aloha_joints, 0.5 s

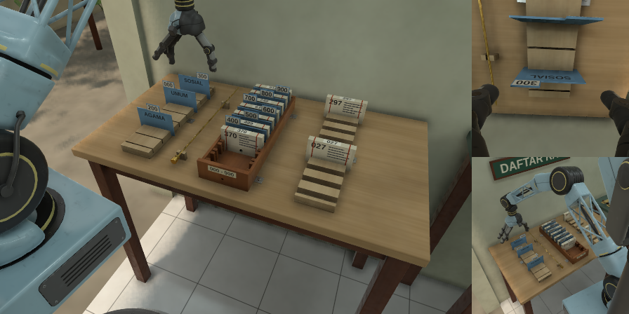R joints -5 48 22 79 -19 56 -67, 812 246 142, 0 0 -100, -13 99 0, 139, tips 0 -82 176, 30 125 157, 0 81 178, -30 123 159. Torso joints 496. Base. Camera -18 -456 613, 65 41 -64, 52 -85 -2
[-0.087, 0.837, 0.378, 1.383, -0.340, 0.984, -1.164, 0.91, 0.000, -0.082, 0.176, 0.030, 0.125, 0.157, 0.000, 0.081, 0.178, -0.030, 0.123, 0.159, 0.496, 0.000, 0.000, 0.000]

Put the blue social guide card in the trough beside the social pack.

[-0.094, 0.864, 0.370, 1.392, -0.349, 0.947, -1.154, 0.91, 0.000, -0.082, 0.176, 0.030, 0.124, 0.157, 0.000, 0.081, 0.179, -0.030, 0.125, 0.156, 0.496, 0.000, 0.000, 0.000]
